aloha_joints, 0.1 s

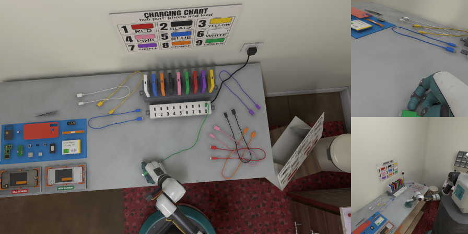R joints -2 12 96 21 -48 30, 476 -256 823, 20 44 -88, 93 -37 3, 6, tips 18 31 106, 19 60 108, 7 45 62, -10 43 56, -22 41 51. Torso joints 430. Base. Camera 405 -401 2091, 13 -11 -99, -69 -72 -1
[-0.036, 0.217, 1.681, 0.362, -0.831, 0.519, 0.06, 0.018, 0.031, 0.106, 0.019, 0.060, 0.108, 0.007, 0.045, 0.062, -0.010, 0.043, 0.056, -0.022, 0.041, 0.051, 0.430, 0.000, 0.000, 0.000]

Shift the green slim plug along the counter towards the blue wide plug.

[-0.060, 0.267, 1.760, 0.375, -0.877, 0.573, 0.12, 0.017, 0.027, 0.106, 0.018, 0.066, 0.108, 0.007, 0.044, 0.065, -0.010, 0.041, 0.058, -0.022, 0.041, 0.052, 0.430, 0.000, 0.000, 0.000]
